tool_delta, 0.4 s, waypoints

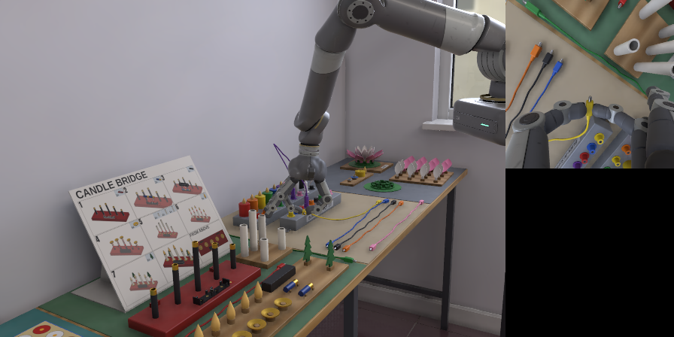R 132 487 1449, -10 99 -7, -99 -10 5, 7, tips 0 -17 157, 30 104 172, 0 14 159, -30 107 171. Base. Camera 570, -1 23 97, 100 4 0

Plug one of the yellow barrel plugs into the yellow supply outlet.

R460504498498516442493t500504498i500495502m500494497r500500500 B500500500
